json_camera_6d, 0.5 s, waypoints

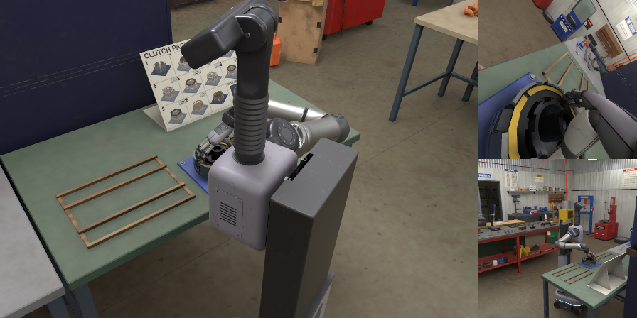R -69 -11 1407, -6 76 65, -83 32 -46, 81, tips 11 -25 95, 17 102 96, 4 104 95, -11 104 93. Base. Camera 928, 2 -78 -62
{"arm": {"position": [-0.069, -0.011, 1.407], "rotation": [0.554, 0.564, -0.613, -0.830, 0.320, -0.456], "gripper": 0.081, "thumb": [0.011, -0.025, 0.095], "index": [0.017, 0.102, 0.096], "middle": [0.004, 0.104, 0.095], "ring": [-0.011, 0.104, 0.093]}, "base": [0.000, 0.000, 0.000]}

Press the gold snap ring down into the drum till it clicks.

{"arm": {"position": [-0.057, -0.065, 1.364], "rotation": [0.563, 0.550, -0.617, -0.825, 0.335, -0.455], "gripper": 0.081, "thumb": [0.013, -0.027, 0.093], "index": [0.017, 0.106, 0.093], "middle": [0.004, 0.106, 0.095], "ring": [-0.011, 0.105, 0.092]}, "base": [0.000, 0.000, 0.000]}
